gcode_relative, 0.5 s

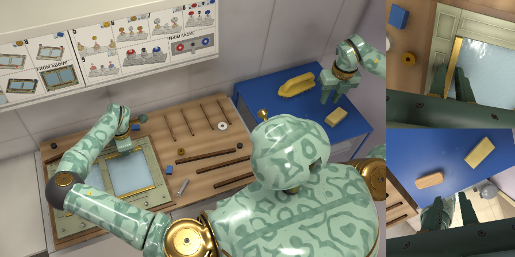R 399 -366 1060, 0 0 -100, -25 -97 0, 28. L 551 300 891, 9 0 -100, -100 0 -9, 17. Base. Camera -158 325 1938, 55 -21 -81, -35 -94 1

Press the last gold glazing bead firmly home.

T2 G91 G1 X-8.5 Y3.4 Z5.8 A-0.2 B5.2 C0.0 S16.8
